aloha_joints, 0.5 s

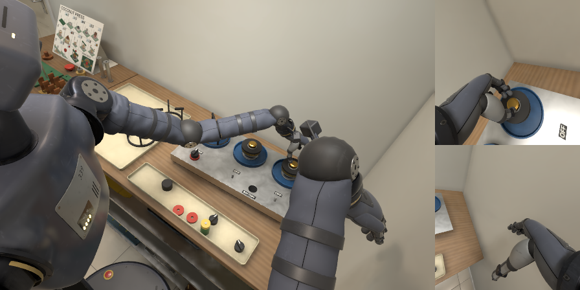R joints 85 18 -57 90 49 -103 55, 608 -59 432, 0 0 -100, 100 0 0, 96, tips 15 -12 123, 21 106 124, 4 106 125, -13 107 122, -28 104 102. L joints 48 21 -6 54 25 -65 8, 733 356 154, 5 -19 -98, -98 -22 0, 28, tips 15 -26 125, 24 -67 126, 6 -69 125, -10 -40 66, -21 -39 60. Torso joints 822. Base. Camera 323 -285 871, 10 70 -71, 99 -6 9
[0.845, 0.358, -0.100, 0.949, 0.436, -1.132, 0.143, 0.29, 0.015, -0.026, 0.125, 0.024, -0.067, 0.126, 0.006, -0.069, 0.125, -0.010, -0.040, 0.066, -0.021, -0.039, 0.060, 1.487, 0.322, -0.991, 1.571, 0.864, -1.806, 0.955, 1.00, 0.015, -0.012, 0.123, 0.021, 0.106, 0.124, 0.004, 0.106, 0.125, -0.013, 0.107, 0.122, -0.028, 0.104, 0.102, 0.822, 0.000, 0.000, 0.000]

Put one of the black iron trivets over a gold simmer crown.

[0.605, 0.564, 0.044, 1.374, 0.582, -1.372, 0.111, 0.18, 0.015, -0.032, 0.123, 0.024, -0.063, 0.125, 0.006, -0.064, 0.124, -0.010, -0.040, 0.066, -0.021, -0.039, 0.059, 1.486, 0.323, -0.991, 1.570, 0.864, -1.804, 0.953, 1.00, 0.015, -0.012, 0.123, 0.021, 0.106, 0.124, 0.004, 0.106, 0.125, -0.013, 0.107, 0.122, -0.028, 0.104, 0.102, 0.822, 0.000, 0.000, 0.000]
